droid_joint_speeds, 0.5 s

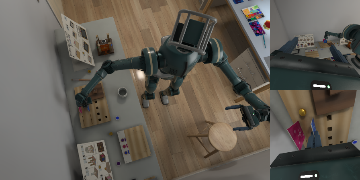R joints -31 51 52 71 -125 90 129, 162 -708 97, 0 -1 -100, -9 100 -1, 1. L joints 66 30 -18 78 -55 88 -57, 503 140 578, -9 -99 -7, -97 11 -24, 110. Torso joints 501. Base. Camera 561 -428 1571, -29 8 -95, 18 98 3

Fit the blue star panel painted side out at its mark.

[-0.26, -0.07, 0.40, 0.36, 0.06, 0.30, 0.05, 1.00, 0.00, 0.00, 0.00, 0.00, 0.00, 0.00, 0.00, 0.00, 0.000, 0.000, 0.000, 0.000]
